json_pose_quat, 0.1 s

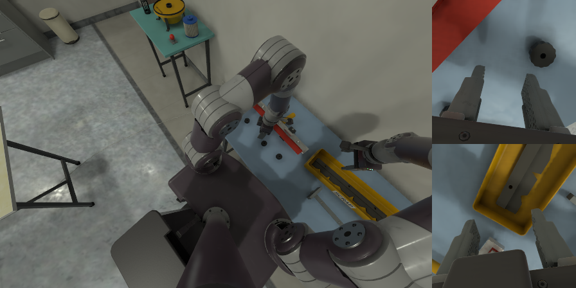R 484 -206 163, 21 -1 -98, -79 -58 -17, 65. L 397 127 44, 0 0 -100, -88 -47 0, 45. Base. Camera -18 42 734, 26 28 -93, 73 -69 0
{"right": {"position": [0.484, -0.206, 0.163], "rotation": [0.045, -0.885, 0.454, -0.095], "gripper": 0.065}, "left": {"position": [0.397, 0.127, 0.044], "rotation": [0.000, 0.858, -0.514, 0.001], "gripper": 0.045}, "base": [0.000, 0.000, 0.000]}

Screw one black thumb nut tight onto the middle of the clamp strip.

{"left": {"position": [0.388, 0.107, 0.041], "rotation": [0.001, 0.847, -0.532, 0.000], "gripper": 0.043}}
